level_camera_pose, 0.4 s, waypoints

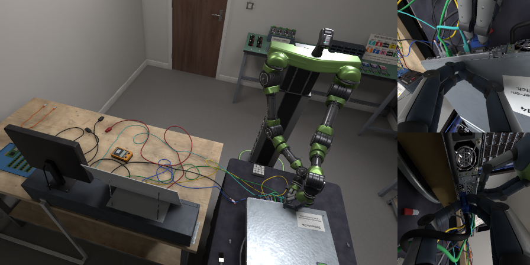R 624 1203 665, -61 -10 -79, 2 -99 11, 7, tips 0 -11 144, 12 13 147, -12 13 146. L 588 1154 618, -54 84 6, 69 48 -54, 0, tips 0 -1 140, 12 -5 145, -12 -3 146. Base. Camera 2107, 6 70 71, 100 -8 0
R656801416439490421502401511007t500500500i500500500m500500500 L647788404446584506569548446000t500500500i500500500m500500500 B500500500

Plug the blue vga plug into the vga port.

R656800417435497424500400504000t500528483i500476488m500477489 L647790404446584506569548446000t500505502i500498501m500499500
